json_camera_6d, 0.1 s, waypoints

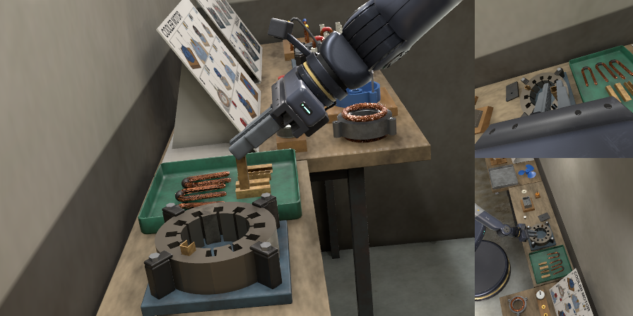R 4 -17 817, -75 60 28, 4 -39 92, 14. Camera 446, -14 -92 -37
{"arm": {"position": [0.004, -0.017, 0.817], "rotation": [-0.661, -0.701, -0.269, 0.037, -0.388, 0.921], "gripper": 0.014}}

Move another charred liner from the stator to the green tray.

{"arm": {"position": [0.040, -0.025, 0.907], "rotation": [-0.732, -0.636, -0.243, 0.033, -0.389, 0.921], "gripper": 0.011}}
